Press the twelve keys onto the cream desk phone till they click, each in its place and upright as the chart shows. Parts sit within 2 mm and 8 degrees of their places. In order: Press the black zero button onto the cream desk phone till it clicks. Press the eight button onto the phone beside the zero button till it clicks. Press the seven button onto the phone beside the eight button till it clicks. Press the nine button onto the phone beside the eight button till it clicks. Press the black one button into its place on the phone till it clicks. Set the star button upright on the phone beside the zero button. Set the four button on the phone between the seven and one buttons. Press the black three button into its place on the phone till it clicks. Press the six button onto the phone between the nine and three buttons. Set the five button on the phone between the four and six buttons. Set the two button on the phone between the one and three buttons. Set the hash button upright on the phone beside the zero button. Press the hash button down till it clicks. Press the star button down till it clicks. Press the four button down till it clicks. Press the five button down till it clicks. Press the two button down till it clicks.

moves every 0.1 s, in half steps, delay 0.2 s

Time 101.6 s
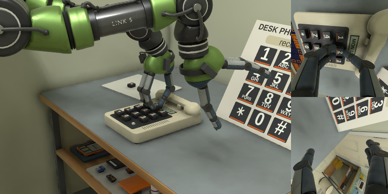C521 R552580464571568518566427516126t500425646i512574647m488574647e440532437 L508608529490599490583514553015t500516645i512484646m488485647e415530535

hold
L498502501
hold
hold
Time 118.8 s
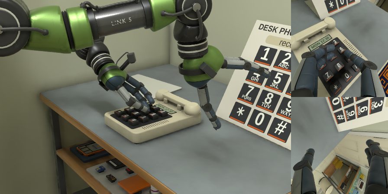C521 R552580464571568518566427516126t500425646i512574647m488574647e440532437 L501605519573567490485501401025t500521646i512479647m488479647e384531537

L495518499
L495502499m500501501
L498486501
L521484516m500501502
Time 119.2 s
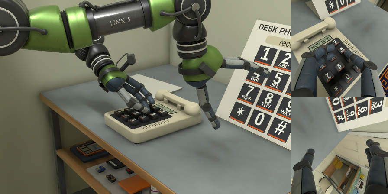C521 R551580464571568518566427516126t500425646i512574647m488574647e440532437 L501605519574567490485502401025t500521646i512479647m488479645e385531537

L543488530
L540504528m500501500
L519518517m500500499
L502522503
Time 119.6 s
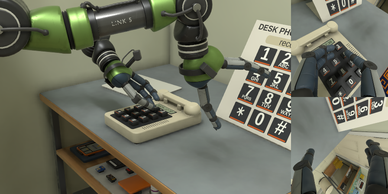C521 R552580464571568518566427516126t500425646i512574647m488574647e440532437 L507604523573568489485500401025t500521646i512479647m488480647e390532537

L496522500
L495520499m500497502
L495516499
L494500497m500496503
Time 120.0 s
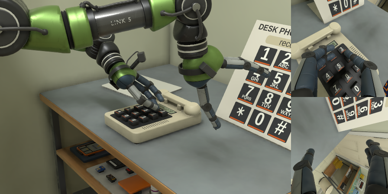C521 R551579464571568518566427516126t500425646i512574647m488574647e440532437 L508606524574567490485501401024t500521646i512479647m488482644e392532537

L494484497m500495504
L495482499
hold
Lm500501499
